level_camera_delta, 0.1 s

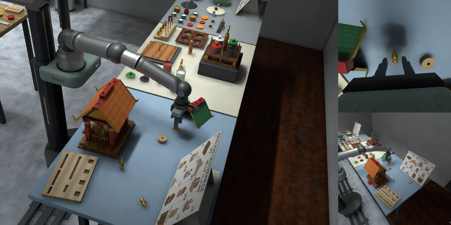R 165 1232 1312, 0 100 0, -43 0 -90, 41. Base. Camera 2149, 6 66 75, 100 -10 0

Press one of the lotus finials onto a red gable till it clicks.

R501517499501499499500 B500500500
